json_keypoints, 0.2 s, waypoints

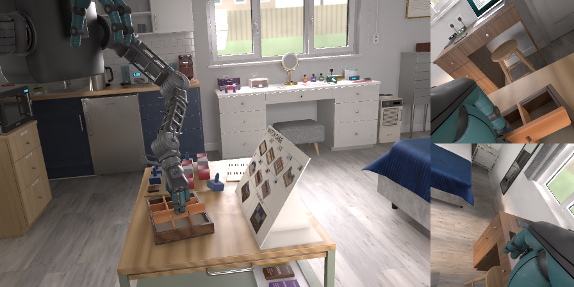R 598 -448 606, 0 0 -100, 100 0 0, 96, tips 15 -12 123, 21 106 124, 4 106 125, -13 107 122. L 454 -44 73, 7 -1 -100, -73 68 -6, 0, tips 15 -37 125, 24 -52 126, 7 -54 125, -10 -43 55. Base. Camera 1032 -936 590, -42 87 -28, 91 41 -7
{"right": {"points": [598.0, -448.0, 726.4, 539.8, -447.8, 606.4, 655.8, -447.6, 606.3], "thumb": [15.0, -12.0, 123.1], "index": [21.1, 105.6, 124.2], "middle": [4.0, 106.3, 125.3], "ring": [-12.5, 106.7, 121.6]}, "left": {"points": [445.9, -43.0, 192.5, 446.9, -37.3, 72.2, 461.8, -51.1, 73.4], "thumb": [14.7, -37.4, 124.6], "index": [23.6, -51.5, 126.0], "middle": [6.5, -53.9, 124.8], "ring": [-9.9, -43.4, 55.5]}, "base": [0.0, 0.0, 0.000]}

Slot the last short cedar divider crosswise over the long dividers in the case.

{"right": {"points": [598.1, -448.0, 726.4, 539.9, -447.9, 606.5, 655.9, -447.7, 606.4], "thumb": [14.9, -12.0, 123.1]}, "left": {"points": [445.9, -42.9, 191.5, 447.0, -37.4, 71.2, 461.7, -51.0, 72.4], "thumb": [18.2, -51.0, 119.9], "index": [22.8, -49.2, 124.2], "middle": [5.9, -49.4, 122.9], "ring": [-9.9, -43.4, 55.4]}, "base": [-0.1, -0.1, 0.000]}
